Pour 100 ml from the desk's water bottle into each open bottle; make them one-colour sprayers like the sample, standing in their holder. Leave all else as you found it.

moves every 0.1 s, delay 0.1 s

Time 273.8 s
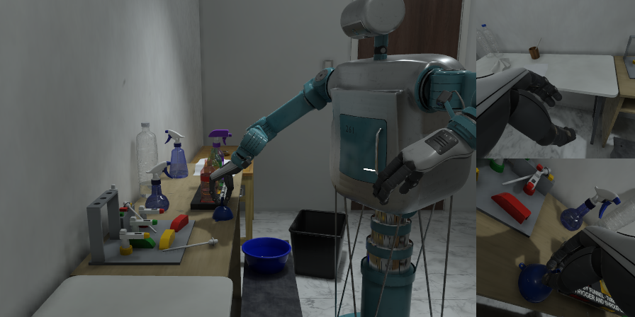C513 R485607574500600500405500530007t516535625i521558625m504555626e521561639 L568556428469585543582500558050t515486625i524421625m506421626e671517446

Ri500495500
Ri500495500
Rt500502500i500499500
Rt500507499i500498499m501498499
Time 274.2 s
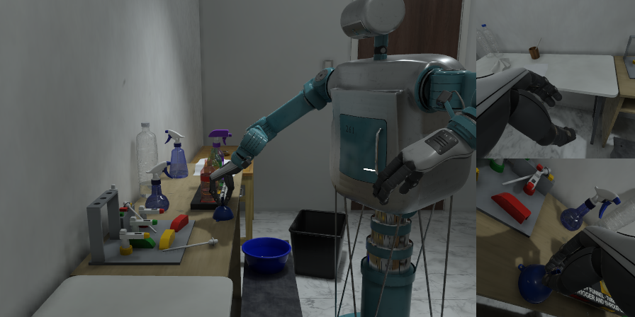C513 R485607574500600500405500530005t515534624i521553626m504556625e521561639 L568556428469585543582500558050t515486625i524421625m506421626e671517446

Rt501511497i500496497m501496498
Rt501511496i500495497
Rt500510497i500495498m500494498
hold
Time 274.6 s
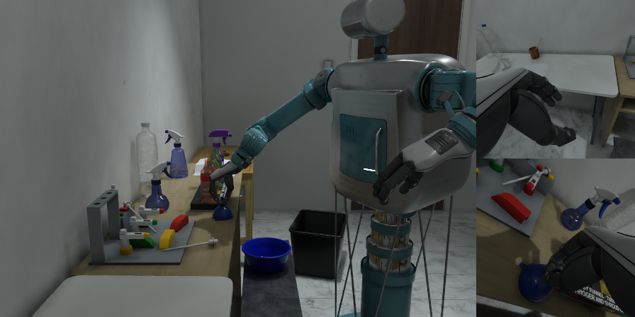C513 R485607574500600500405500530001t516537624i521552624m504556626e521561639 L568556428469585543582500558050t515486625i524421625m506421626e671517446

Rm500493497
Ri499497499
R500499500
R500490500
